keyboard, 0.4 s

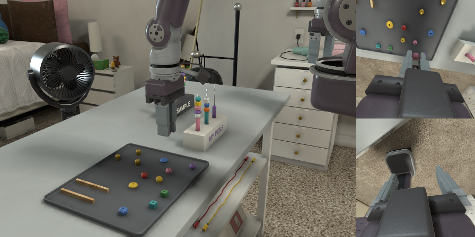R 460 208 1103, 0 100 0, 72 0 69, 94. L -31 303 741, 0 100 -1, 47 1 88, 19. Base. Camera 1206, -1 35 94, 100 1 0

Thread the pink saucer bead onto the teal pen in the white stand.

L> d36 r43 w71 x2
